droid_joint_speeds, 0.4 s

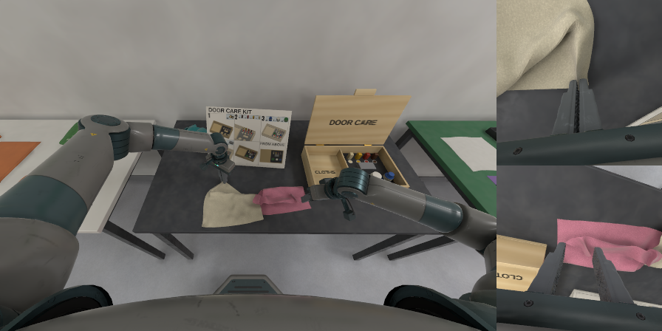R joints 33 57 -60 131 -138 78 -121, 470 -255 112, 30 13 -95, -14 99 9, 43. L joints 76 22 -114 81 -100 60 -148, 621 121 22, 0 0 -100, 55 83 0, 3. Torso joints 854. Base. Head 0 52. Camera 131 -1 772, 61 0 -79, 0 -100 0

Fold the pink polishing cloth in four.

[0.00, 0.00, 0.00, 0.00, 0.00, 0.00, 0.00, 0.67, -0.02, 0.12, 0.06, -0.13, 0.06, 0.01, 0.37, 0.96, 0.000, 0.000, 0.000, 0.000, 0.00, 0.00]
